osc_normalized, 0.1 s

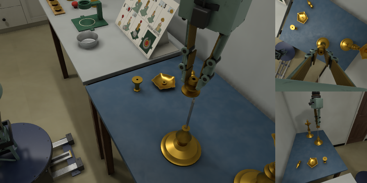R 629 684 329, -1 -1 -100, 93 38 -2, 32. Camera 970 332 730, -63 34 -70, 46 89 2

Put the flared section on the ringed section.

[0.022, 0.001, -0.007, 0.000, 0.000, 0.000, 0.75]
